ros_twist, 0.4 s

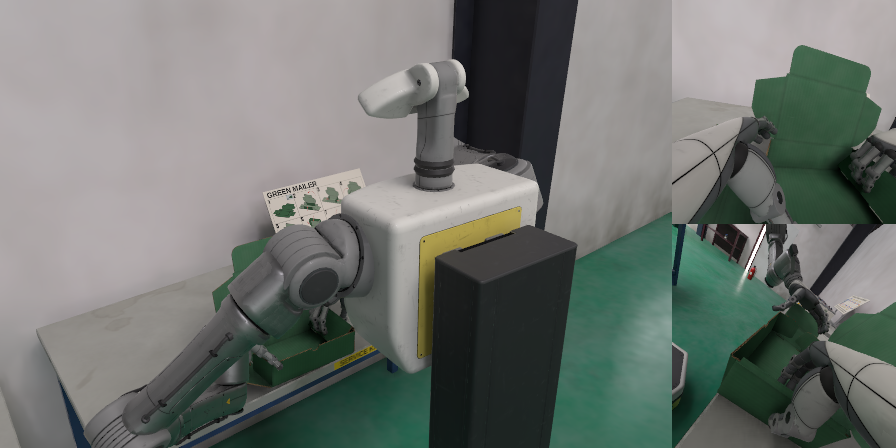R 544 -83 846, 0 12 -99, -1 99 12, 39, tips 14 23 134, 25 77 135, 6 79 135, -11 75 132. L 515 137 890, 24 -74 -63, -97 -18 -16, 104, tips 6 34 118, 25 -135 119, 7 -137 118, -11 -136 115. Base. Camera -629 612 1726, 79 -48 -39, -53 -84 -3

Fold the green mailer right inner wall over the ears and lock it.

right_twist: {linear: {x: 0.000, y: 0.000, z: 0.000}, angular: {x: 0.00, y: 0.00, z: 0.00}}
right_gripper: {position: 0.037}
right_thumb: {thumb_x: 0.000, thumb_y: 0.000, thumb_z: 0.000}
right_index: {index_x: 0.000, index_y: 0.000, index_z: 0.000}
right_middle: {middle_x: 0.000, middle_y: 0.000, middle_z: 0.000}
right_ring: {ring_x: 0.000, ring_y: 0.000, ring_z: 0.000}
left_twist: {linear: {x: 0.005, y: -0.023, z: -0.022}, angular: {x: 0.00, y: 0.02, z: 0.00}}
left_gripper: {position: 0.104}
left_thumb: {thumb_x: -0.004, thumb_y: -0.011, thumb_z: 0.008}
left_index: {index_x: 0.000, index_y: 0.006, index_z: 0.004}
left_middle: {middle_x: 0.000, middle_y: 0.004, middle_z: 0.002}
left_ring: {ring_x: 0.000, ring_y: 0.011, ring_z: 0.012}
cmd_vel: {linear: {x: 0.000, y: 0.000}, angular: {z: 0.000}}
